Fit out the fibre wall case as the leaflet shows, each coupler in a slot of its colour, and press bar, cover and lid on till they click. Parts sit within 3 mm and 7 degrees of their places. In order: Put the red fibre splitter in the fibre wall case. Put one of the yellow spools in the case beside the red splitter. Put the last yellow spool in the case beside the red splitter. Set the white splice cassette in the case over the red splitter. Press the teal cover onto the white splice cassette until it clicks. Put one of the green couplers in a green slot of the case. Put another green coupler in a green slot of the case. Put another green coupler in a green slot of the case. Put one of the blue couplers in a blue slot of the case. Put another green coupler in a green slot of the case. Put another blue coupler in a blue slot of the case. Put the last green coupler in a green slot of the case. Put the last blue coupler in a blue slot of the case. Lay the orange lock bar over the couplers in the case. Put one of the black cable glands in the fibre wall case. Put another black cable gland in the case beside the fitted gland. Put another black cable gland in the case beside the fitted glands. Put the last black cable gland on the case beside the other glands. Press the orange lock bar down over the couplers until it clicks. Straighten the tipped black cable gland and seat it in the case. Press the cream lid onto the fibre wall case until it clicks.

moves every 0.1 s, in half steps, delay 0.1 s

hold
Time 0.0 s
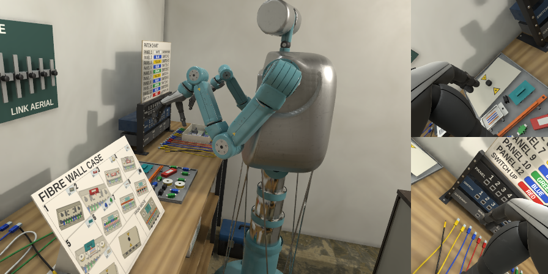C517 R501579622500600500402500522096t515488623i521606624m504606625e573580636 L470576535500600500598500478096t515512623i521394624m504394625e527583500

hold
hold
Re492506503 Le496506507
hold
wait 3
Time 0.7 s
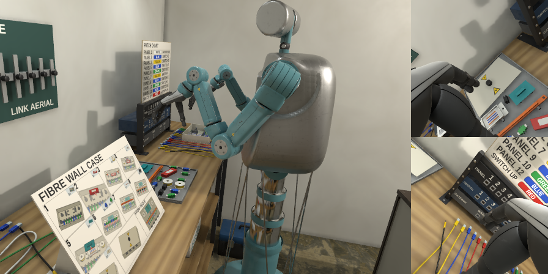C517 R501578622500600500402500522096t515488623i521606624m504606625e572581637 L470576535500600500598500478096t515512623i521394624m504394625e527584501

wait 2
Rm500499500
Ri498500500m500485500
Ri496500500m500453485
Ri495500500m501445465
Rm502459453
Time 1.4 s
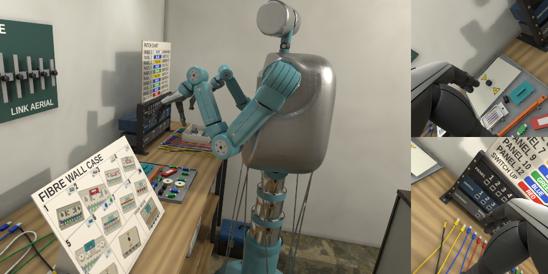C517 R501579622500600500402500522086t515488623i518605624m504572618e572581637 L470576535500600500598500478096t515512623i521394624m504394625e527584500

Ri498500500m502483465
hold
Rm501499495
hold
R495500488500502500500t500505501i500495501m500500499e495496502 L501508489e499506481
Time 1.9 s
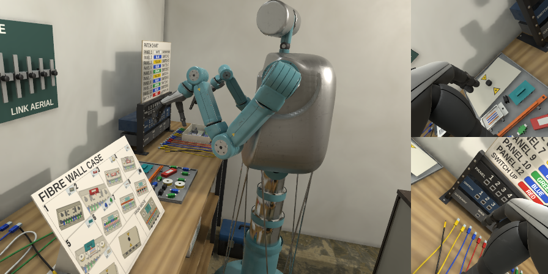C517 R501579622500600500402500522072t515488623i516605624m506544575e572581637 L470576535500600500598500478096t515512623i521394624m504394625e527584500

R487498468501504503500t500511501i500489501e482492504 L500522470e496514448
R480496451501506503500t500512501i500488501e469486508 L501536446e498522413
R476496442501506503500t500513500i500487500e459484506 L505548426e504524385
R475498440501508503500t500512500i500487500e452492488 L510554413e515520363
R476498438499508502500t500513500i500487500 L515554406e528512355
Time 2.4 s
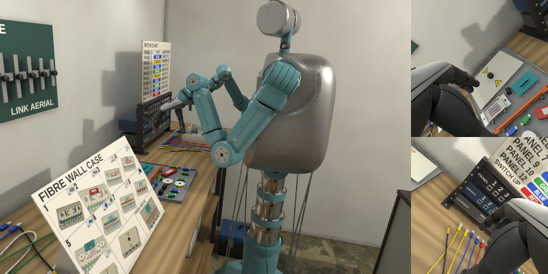C517 R497578613499600501403498525051t515501624i516591625m506544574e566578638 L471582525500600500598500478096t515512623i521394624m504394625e527588484

R477498436499508502500t500513500i500488500 L524548402e551508373
R474496437501508503500t500510500i500495500e449490478 L532542399e572506393
R474496437500506504500t500503500i500496500e443462509 L535534399
R475496440500506504500t500502500e437440526 L536524397
R476498438501508503500t500499500e433432521 L533514393
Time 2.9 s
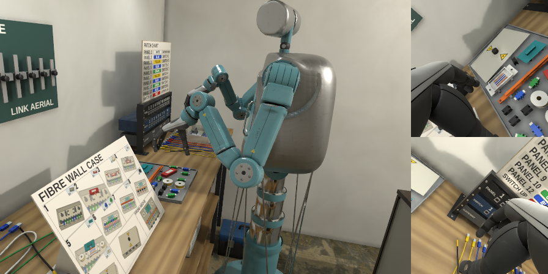C517 R490577597496600502405496532028t515517624i516576625m506544574e552575633 L477594499500600500598500478096t515512623i521394624m504394625e542590453

R475498440501508503500t500507499i500492499m500500498e430430509 L526508390
R476498438499508502500t500501500i500499500m500499500e433434494 L520504389
R476498438499508502500t500508499i500493499m500500499e435438482 L516500387
R475498440501508503500t500499500i500503500m500500501e438442472 L514496388
R475498440501508503500e442448463 L510494386
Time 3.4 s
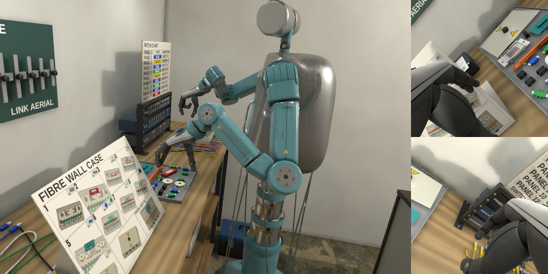C517 R484577581494600503408493539021t515521624i516571625m506543574e534558633 L484596470500600500598500478096t515512623i521394624m504394625e563582433

R476496438499506502500e449454455 L507494387e546474477
R474496437499506502500i499502501e454460449 L506492386e537476481
R476498438501508503500e458466442 L507492387e528478481
R476498438501508503500e464472439 L505490387e517478480
R474496437500508504500e470476437 L504490394
